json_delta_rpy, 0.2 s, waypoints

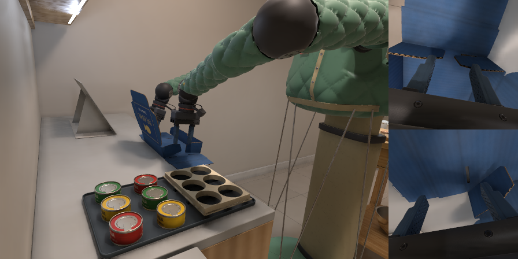R 762 -341 893, 33 12 -93, -23 97 4, 80. L 664 -82 919, 9 2 -100, 97 21 9, 52. Base. Camera 904 800 1204, -30 -92 -25, -95 30 5

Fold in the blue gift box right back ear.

{"right": {"position": {"x": 16.7, "y": 29.8, "z": -7.9}, "rotation": {"roll": 0.3, "pitch": -0.9, "yaw": 0.0}}, "left": {"position": {"x": -2.2, "y": 0.5, "z": -8.4}, "rotation": {"roll": -0.1, "pitch": 0.4, "yaw": 0.2}, "grip": 0.50}, "base": {"forward": -0.1, "left": 0.0, "turn_left": 0.0}}
